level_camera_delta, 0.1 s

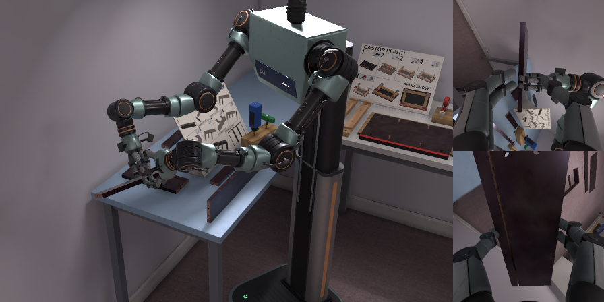R -283 1028 1571, 30 86 -42, 46 -51 -72, 92, tips 0 -57 146, 12 52 147, -12 52 147. L -247 934 1453, -61 59 53, -37 -80 47, 39, tips 0 29 146, 12 -28 146, -12 -28 147. Base. Camera 1270, 0 51 86, 100 0 0

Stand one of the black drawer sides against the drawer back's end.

R513470478489484503485t500548491i500461494m500461494 L501499499500500500499t500500500i500500500m500499500 B500500500
